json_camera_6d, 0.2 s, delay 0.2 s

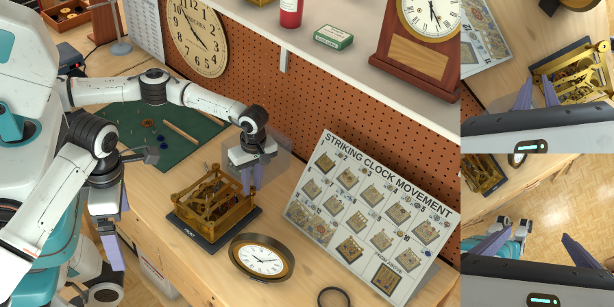R -212 156 969, 1 71 70, 10 70 -71, 128. L 62 99 1449, 1 72 70, -89 33 -32, 24. Base. Camera 1199, -1 -71 -70
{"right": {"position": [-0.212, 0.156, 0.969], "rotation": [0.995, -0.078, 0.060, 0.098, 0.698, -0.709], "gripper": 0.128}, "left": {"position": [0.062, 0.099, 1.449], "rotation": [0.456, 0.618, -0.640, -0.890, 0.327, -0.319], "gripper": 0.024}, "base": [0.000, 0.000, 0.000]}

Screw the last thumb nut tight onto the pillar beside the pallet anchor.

{"right": {"position": [-0.211, 0.155, 0.969], "rotation": [0.995, -0.078, 0.060, 0.098, 0.698, -0.709], "gripper": 0.128}, "left": {"position": [0.063, 0.103, 1.454], "rotation": [0.456, 0.619, -0.639, -0.890, 0.326, -0.320], "gripper": 0.014}, "base": [0.000, 0.000, 0.000]}
